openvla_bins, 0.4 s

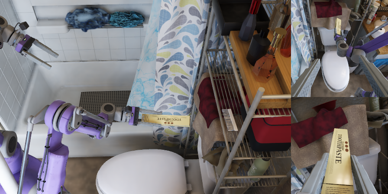R 63 104 1374, 99 13 10, -10 95 -30, 44. L -386 -150 1214, 80 51 31, -9 62 -78, 80. Camera 2110, -1 -64 -77

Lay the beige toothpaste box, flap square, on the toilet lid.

98 170 187 111 135 165 133 128 128 128 128 128 128 255
